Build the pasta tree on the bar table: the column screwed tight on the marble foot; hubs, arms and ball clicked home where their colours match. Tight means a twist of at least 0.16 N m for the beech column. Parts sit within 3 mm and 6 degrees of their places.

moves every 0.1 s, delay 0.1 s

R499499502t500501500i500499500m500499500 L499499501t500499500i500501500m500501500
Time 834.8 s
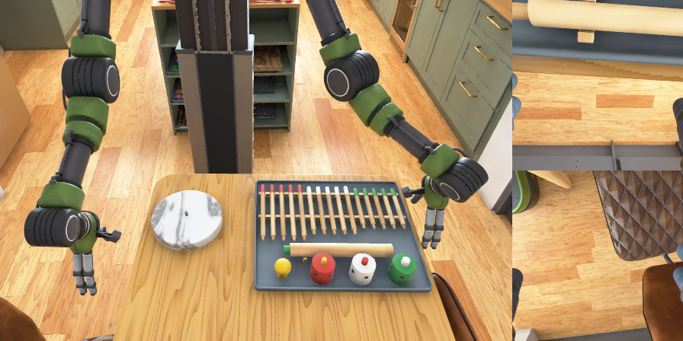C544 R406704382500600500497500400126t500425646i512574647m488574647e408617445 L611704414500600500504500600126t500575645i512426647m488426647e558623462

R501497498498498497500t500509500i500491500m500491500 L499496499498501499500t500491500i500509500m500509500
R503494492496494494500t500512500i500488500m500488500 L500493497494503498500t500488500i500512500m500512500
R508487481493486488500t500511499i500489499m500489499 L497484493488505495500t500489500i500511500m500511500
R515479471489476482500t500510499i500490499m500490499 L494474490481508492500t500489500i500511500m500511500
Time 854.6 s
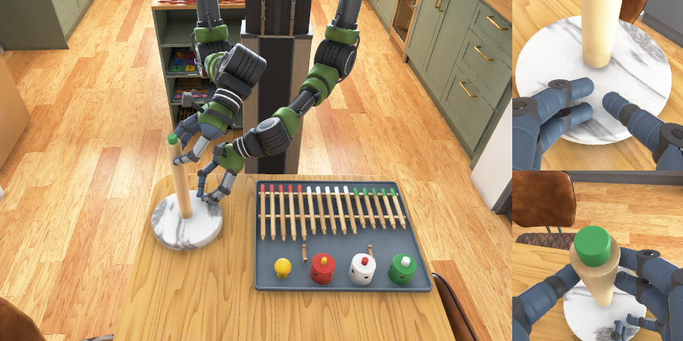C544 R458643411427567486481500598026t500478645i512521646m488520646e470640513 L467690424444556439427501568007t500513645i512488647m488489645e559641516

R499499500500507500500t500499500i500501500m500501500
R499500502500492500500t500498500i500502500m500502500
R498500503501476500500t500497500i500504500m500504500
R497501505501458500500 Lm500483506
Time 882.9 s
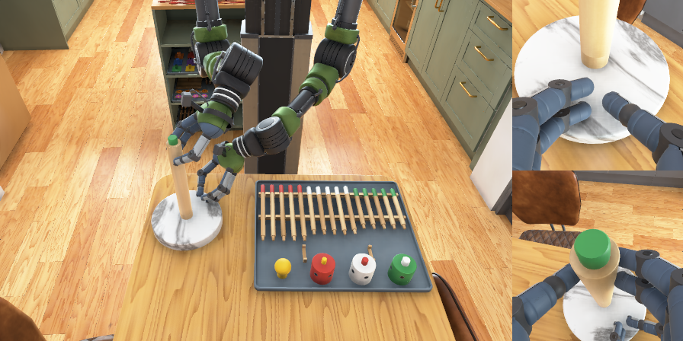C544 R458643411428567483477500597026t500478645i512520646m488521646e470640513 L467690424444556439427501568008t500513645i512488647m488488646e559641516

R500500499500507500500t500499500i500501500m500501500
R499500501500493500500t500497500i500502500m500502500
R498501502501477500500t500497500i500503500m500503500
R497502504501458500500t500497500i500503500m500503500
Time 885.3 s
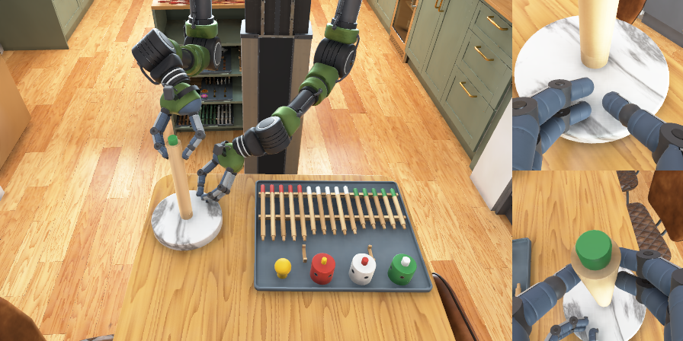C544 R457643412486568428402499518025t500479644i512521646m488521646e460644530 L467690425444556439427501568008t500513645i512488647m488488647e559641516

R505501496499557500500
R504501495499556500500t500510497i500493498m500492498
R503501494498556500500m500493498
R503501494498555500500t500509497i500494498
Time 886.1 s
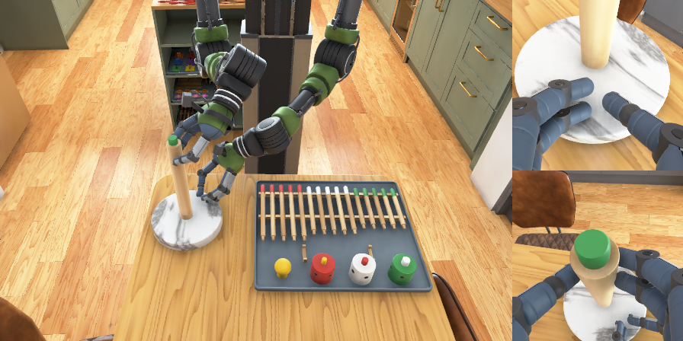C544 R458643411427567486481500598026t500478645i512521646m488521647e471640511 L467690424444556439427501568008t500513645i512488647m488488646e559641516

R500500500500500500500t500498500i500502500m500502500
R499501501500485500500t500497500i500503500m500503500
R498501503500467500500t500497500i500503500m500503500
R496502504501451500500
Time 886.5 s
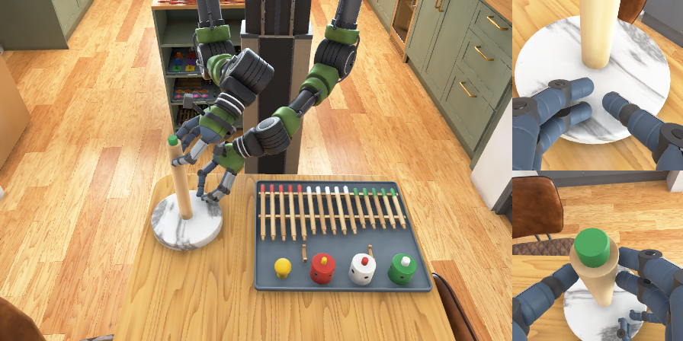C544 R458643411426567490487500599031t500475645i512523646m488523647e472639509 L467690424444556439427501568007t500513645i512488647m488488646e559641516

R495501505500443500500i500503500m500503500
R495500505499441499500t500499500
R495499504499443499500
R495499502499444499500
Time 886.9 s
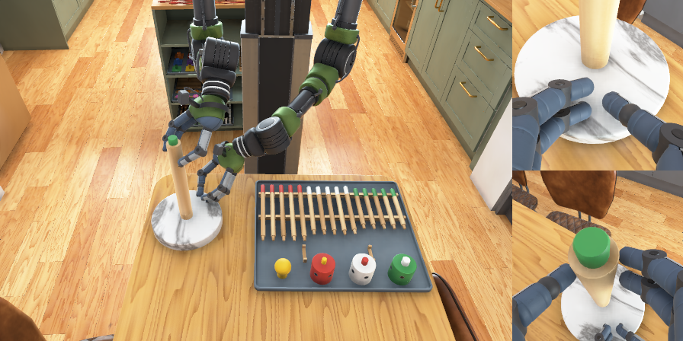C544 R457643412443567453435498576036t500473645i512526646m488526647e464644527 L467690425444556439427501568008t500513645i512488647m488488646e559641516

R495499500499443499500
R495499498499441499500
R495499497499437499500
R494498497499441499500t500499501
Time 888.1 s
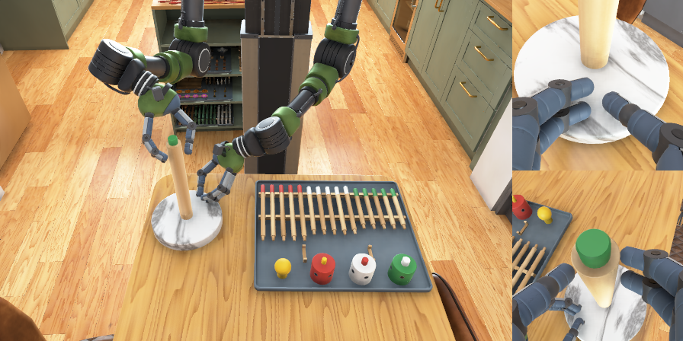C544 R456642412532567432410500457038t500471646i512527646m488527647e452641515 L467690425444556439427501568008t500513645i512488647m488487646e559641516

R500501498500501500500t500506500i500495500m500495500
R500501499500504500500t500506500m500495500
R501501499500510500500t500504499i500498500
R502501500500518500500t500508497i500495498m500494498
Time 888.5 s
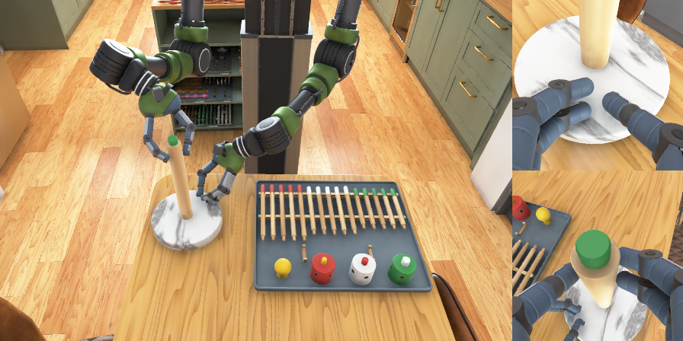C544 R456643412530567432409500459029t500477646i512523647m488523647e452641515 L467690424444556439427501568008t500513645i512488647m488488646e559641516

R503501499501530500500t500512495i500492497m500491497
R504502499501542500500t500510497i500493498
R505501499500551500500t500510497i500492499
R505501499499556500500t500512496i500491498m500490497
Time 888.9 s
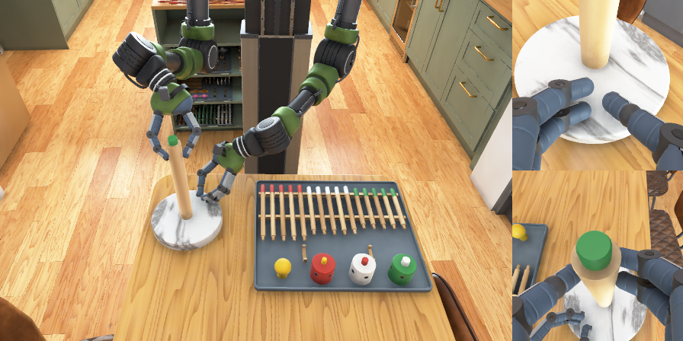C544 R457643412504568427400499494026t500479645i512521646m488522646e457643524 L467690425444556439427501568008t500513645i512488647m488488646e559641516

R505501498499557500500
R505501497499556500500
R504501496499556500500t500511497i500492498m500492498
R504501495498556500500
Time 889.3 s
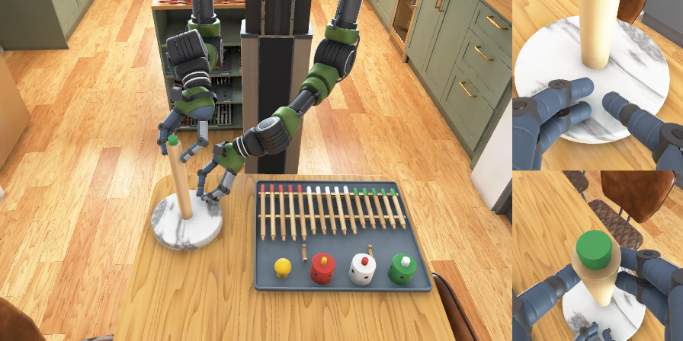C544 R457643412459568439416499555025t500479645i512521646m488521646e462644532 L467690424444556439427501568008t500513645i512488647m488488647e559641516

R503501495498556500500
R503500494498554500500t500510497i500494498m500493498
R502500495499547500500
R501500496500537501500t500508498i500495499m500495499
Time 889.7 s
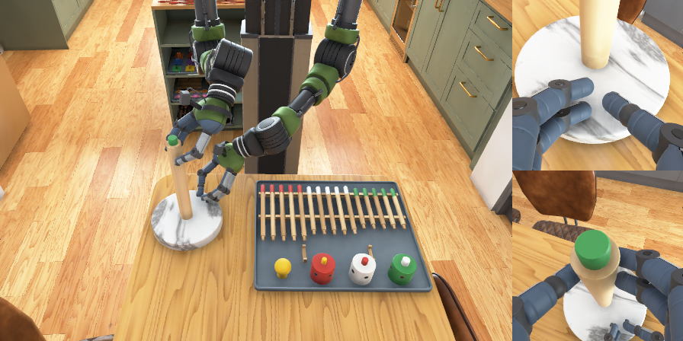C544 R458643411431567473464500593026t500478645i512521646m488521646e467642520 L467690424444556439427501568008t500513645i512488647m488488647e559641516

R501500497500524501500t500503499i500498499m500498499
R500500498500514500500t500499500i500501500m500501500
R500500500500499500500t500498500i500502500m500502500
R499500502500485500500t500497500i500503500m500503500
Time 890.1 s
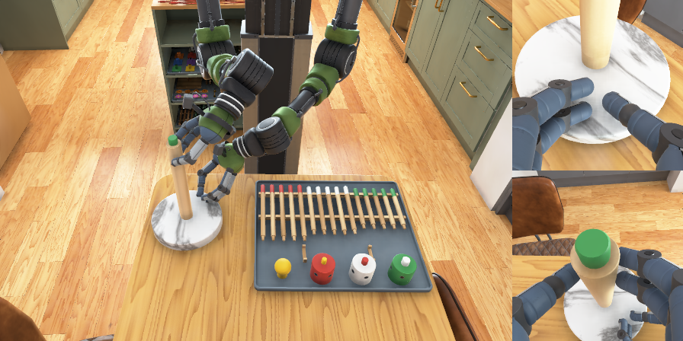C544 R458643411426567493491500600029t500477645i512522647m488522646e472639508 L467690424444556439427501568007t500513645i512488647m488488646e559641516

R497501503500467500500t500497500i500503500m500504500
R496502504501451500500m500503500 Lm500481506
R495501505500443500500t500498500i500502500
R495500505500441499500
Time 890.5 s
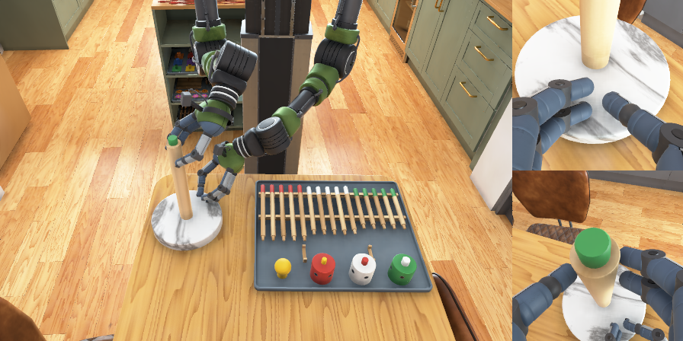C544 R458643412434567467454499589035t500474645i512525647m488526646e468642518 L467690424444556439427501568007t500513645i512488647m488488647e559641516

R495499503499442499500t500499500i500501500m500501500
R495499501499442499500t500499500i500501500
R495499499498441499500
R495499498499439499500
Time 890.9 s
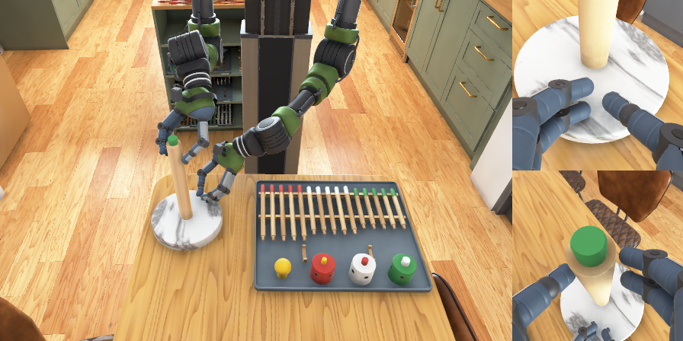C544 R457643413468568434409498542037t500472645i512526647m488527646e462644533 L467690425444556439427501568008t500513645i512488647m488487647e559641516

R494499498499437499500t500501500i500498500m500499500
R494497498499442499500t500505500i500495500m500495500
R494497498499453498500i500495500
R496498498500470499500t500505500i500496500m500495500
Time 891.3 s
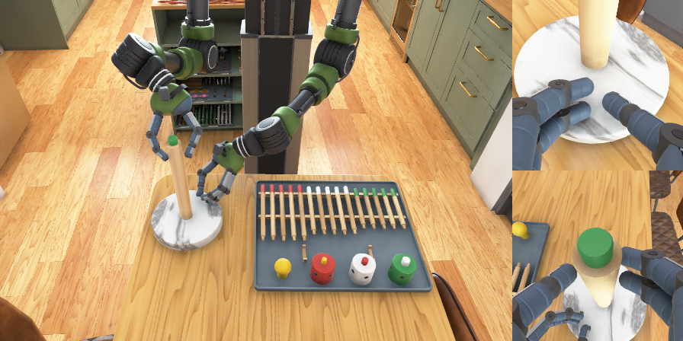C544 R457643412517567427403499477033t500475645i512524647m488524646e457643524 L467690425444556439427501568008t500513645i512488647m488488647e559641516

R498500498501486499500t500503499i500497499
R500501498501501500500t500509497i500492498m500493498
R501501499501513500500t500515494i500488496m500489496 Lm500483505
R503501499501526500500t500513495
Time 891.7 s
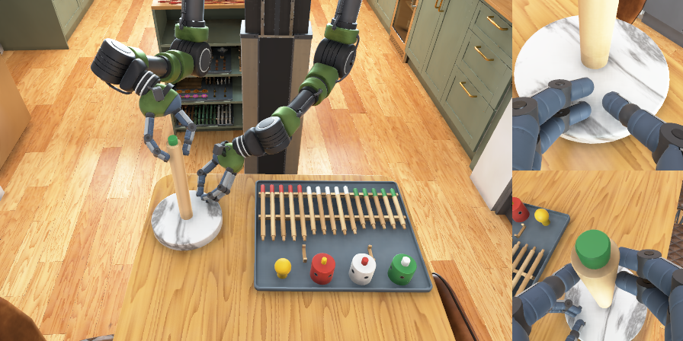C544 R456643412528566431408500462026t500478645i512521646m488521646e453641516 L467690425444556439427501568008t500513645i512488647m488488647e559641516

R504501500501539500500t500513496
R505501499500549500500i500489497
R505502499500555500500t500513496m500489497
R505502498499557500500
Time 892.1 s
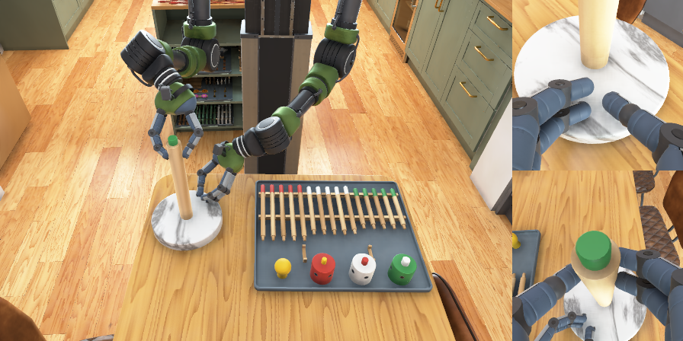C544 R457643412496568426400500505025t500479644i512521646m488521646e458644526 L467690425444556439427501568008t500513645i512488647m488487647e559641516

R505501497499557500500
R504501496499556501500
R504501495499556500500
R504501495499555500500t500512496i500490497m500492498
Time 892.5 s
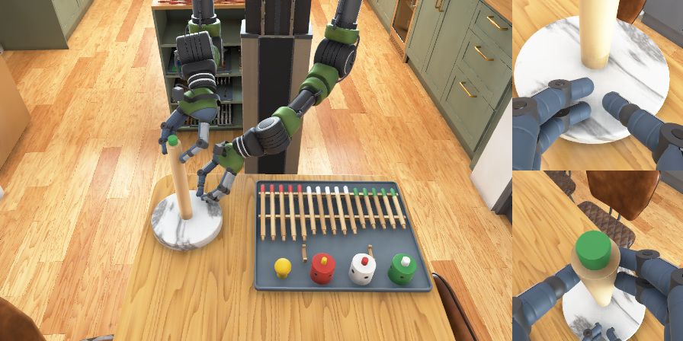C544 R457643412453568444423499564025t500478644i512520646m488520646e462644531 L467690425444556439427501568008t500513645i512488647m488488646e559641516

R503501494498555500500
R502500494499549501500i500491497
R501500495499540501500
R501500497499528501500t500506499i500495499m500496499
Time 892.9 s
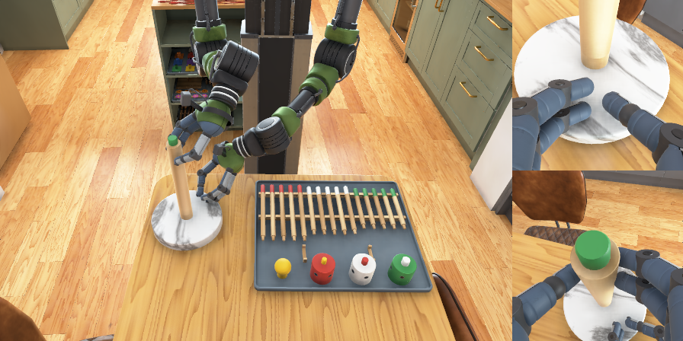C544 R458643411429567479472500596025t500478644i512521646m488521646e468642517 L467690424444556439427501568008t500513645i512488647m488488646e559641516

R500500498499517500500t500499500i500499500m500499500 Lm500483506
R500500499500504500500t500498500i500501500m500501500
R499500501500490500500t500498500i500503500m500503500
R498501502501473500500t500497500i500503500m500503500
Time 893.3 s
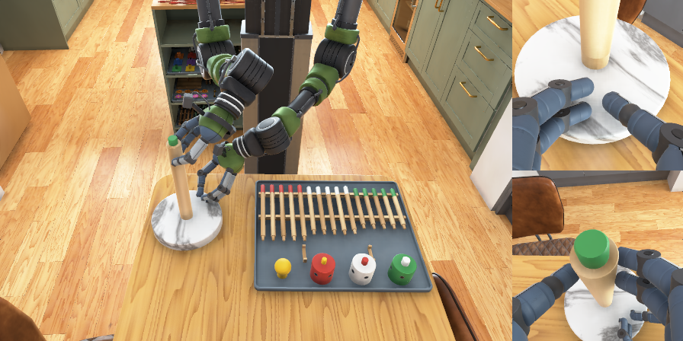C544 R458643411426567491489500599029t500476645i512522647m488522646e472639508 L467690424444556439427501568008t500513645i512488647m488488646e559641516

R496502504501456500500m500503500
R496502505501445500500t500499500i500503500 Lm500482506
R495500505500441500500t500499500m500502500
R495499504499441499500m500502500
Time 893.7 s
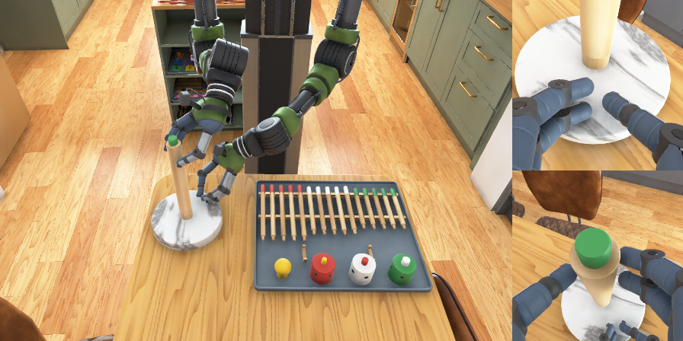C544 R458643412438567460444498583035t500474645i512525647m488525646e466643522 L467690424444556439427501568007t500513645i512488647m488488646e559641516

R495499502498442499500t500499501 Lm500482506
R495499500498442499500
R495499499499440499500t500499500
R494499498499437499500
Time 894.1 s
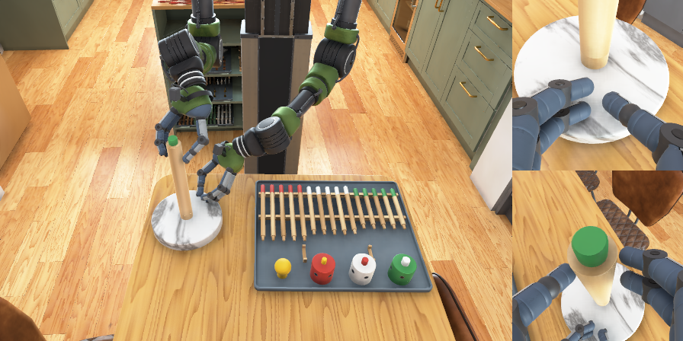C544 R457643413476567430405499532037t500473646i512527647m488527646e462644533 L467690425444556439427501568008t500513645i512488647m488487647e559641516

R494498498499440499500
R494497498499449498500
R495498498500464499500
R497499498501479499500 Lm500483506
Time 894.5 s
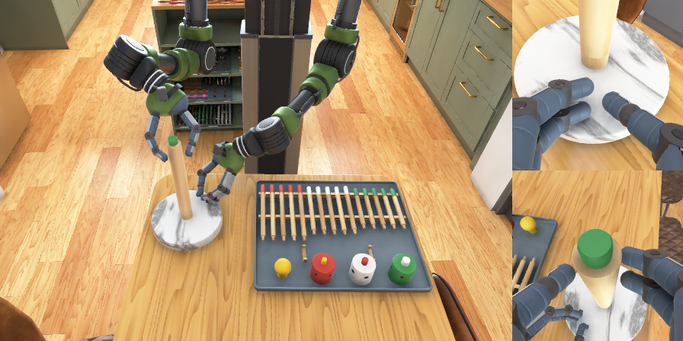C544 R456643412523566429405499469038t500472645i512527647m488527646e455643521 L467690425444556439427501568008t500513645i512488647m488488647e559641516

hold
R500501499501497500500
hold
R499501499
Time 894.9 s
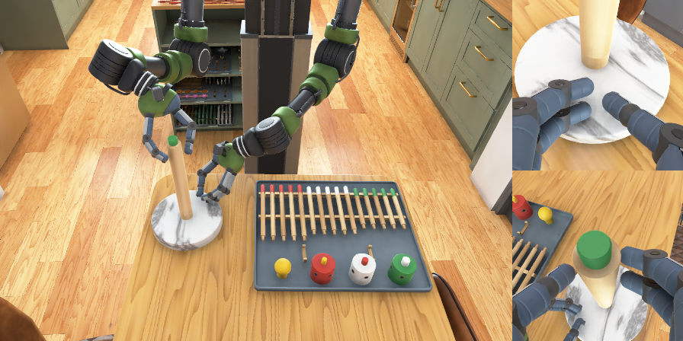C544 R456642412532567433410500457038t500472645i512527647m488527646e452641515 L467690424444556439427501568008t500513645i512488647m488488647e559641516

Rt500503500i500496500m500497500
R499501498500501500500t500504500i500495500m500495500
R500501498500503500500t500504500i500495500
R501501499500509500500t500504500m500496500
R502501499500516500500t500505499i500495499m500496499
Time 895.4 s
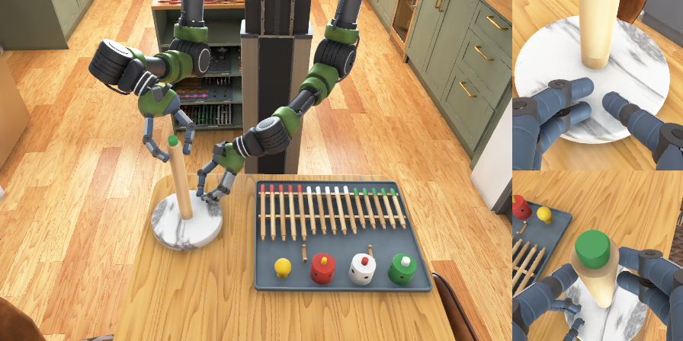C544 R456643412531567432409500458030t500475645i512522647m488523646e452641515 L467690425444556439427501568008t500513645i512488647m488488647e559641516

R503501500500528500500t500513496i500489497m500490497
R504501500500539500500t500517493i500485494m500486495
R505501500500548500500t500514495i500488496m500488497
R505501499500553500500t500513496i500488496
